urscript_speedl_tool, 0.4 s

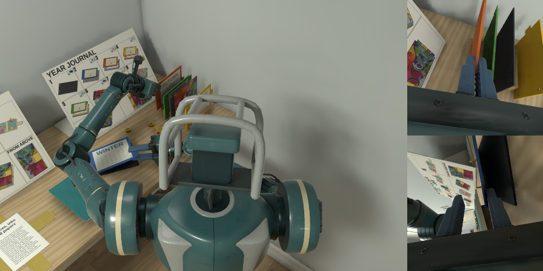R -240 1020 997, -99 17 2, 17 98 6, 33. L -173 914 1244, 45 58 68, 84 0 -55, 4. Base. Camera 1071, 0 68 73, 100 0 0

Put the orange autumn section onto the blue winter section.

speedl(in_tool([0.000, -0.002, -0.003, 0.01, 0.00, 0.01]), a=5) # right
rq_move(107) # right
speedl(in_tool([0.115, 0.002, -0.192, -0.04, -0.03, -0.02]), a=5) # left
rq_move(255) # left
set_base([0.000, 0.000, 0.000])
